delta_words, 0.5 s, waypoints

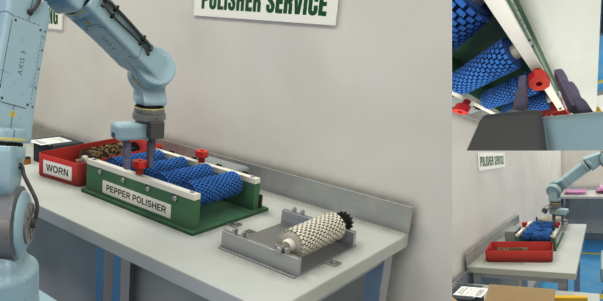R -146 304 1182, 0 100 1, -84 1 -54, 40. Camera 404, 2 22 98, 100 -7 0

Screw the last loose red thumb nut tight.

R left 17 away 9 ccw 63 tipright 1
